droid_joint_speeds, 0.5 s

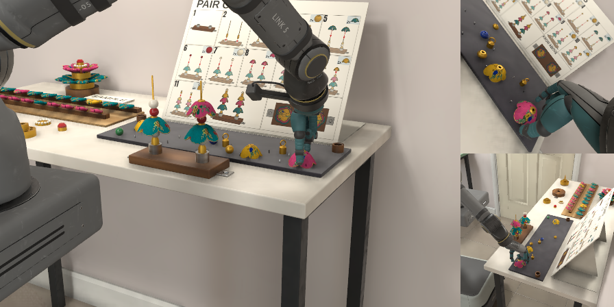R joints 71 56 43 86 -14 21 -42, 523 -280 30, 2 0 -100, 100 5 2, 35, tips 12 7 105, 13 72 106, 5 37 63. Torso joints 464. Camera -422 -512 344, 89 35 -31, 36 -93 0

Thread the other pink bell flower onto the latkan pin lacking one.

[-0.01, 0.02, -0.01, 0.00, 0.00, -0.02, 0.00, 0.61, 0.000, 0.008, 0.000, 0.000, -0.006, 0.000, 0.000, 0.000, 0.000, 0.000]
